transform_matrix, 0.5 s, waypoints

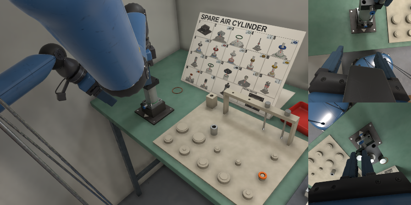R 470 124 973, -1 0 -100, 52 85 0, 15. L 354 205 954, 46 -20 -86, -39 -92 0, 80. Base. Camera -8 -416 1431, 53 58 -61, 64 -75 -15
right matrix: -0.854 0.520 -0.005 0.470 0.520 0.854 0.005 0.124 0.007 0.001 -1.000 0.973; gripper: 0.015
left matrix: 0.797 -0.388 0.463 0.354 -0.334 -0.921 -0.198 0.205 0.503 0.003 -0.864 0.954; gripper: 0.080
base: 0.000 0.000 0.000

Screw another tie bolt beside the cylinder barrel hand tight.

right matrix: 0.122 0.992 0.002 0.471 0.992 -0.122 0.006 0.124 0.007 0.001 -1.000 0.973; gripper: 0.010
